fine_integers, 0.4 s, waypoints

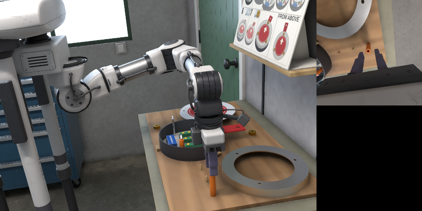R 607 -299 103, 1 0 -100, -4 -100 0, 31. Base. Camera 426 -1020 564, 8 93 -35, 99 -12 -10
60748,-29905,10278,31391,-560,153,3071,0,0,0

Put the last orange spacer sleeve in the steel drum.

60998,-29604,7346,31412,-640,38,3071,-4,-3,-3
